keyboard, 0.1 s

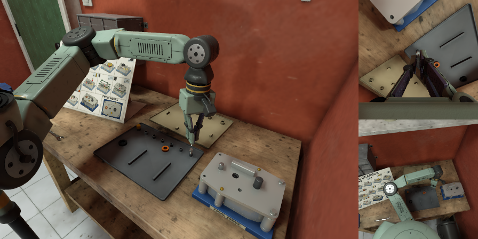R 55 338 442, -1 100 -1, -94 -1 -35, 6. Base. Camera 432, 2 54 84, 100 -4 0

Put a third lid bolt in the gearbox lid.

> d4 r1 s3 q9 x6
